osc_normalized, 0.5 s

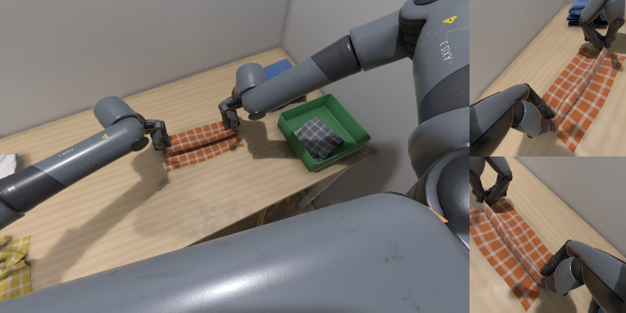R 530 -122 50, -32 -4 -95, 87 37 -31, 0, tips 17 39 124, 24 52 125, 6 51 125, -13 51 121. L 509 115 49, -35 -4 -94, -90 28 33, 0, tips 16 -39 124, 24 -53 126, 6 -52 126, -13 -51 122. Base. Camera 111 -17 662, 44 -12 -89, -26 -96 0

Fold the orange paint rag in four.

[0.000, 0.000, 0.000, 0.000, 0.000, 0.000, 0.18, -0.006, -0.170, 0.025, 0.013, 0.145, 0.007, 0.000, 0.134, 0.007, -0.007, 0.097, -0.008, 0.000, 0.000, 0.000, 0.000, 0.000, 0.000, 0.23, -0.010, 0.178, 0.027, 0.015, -0.139, 0.006, 0.000, -0.105, -0.004, -0.006, -0.087, -0.009, 0.000, 0.000, 0.000]
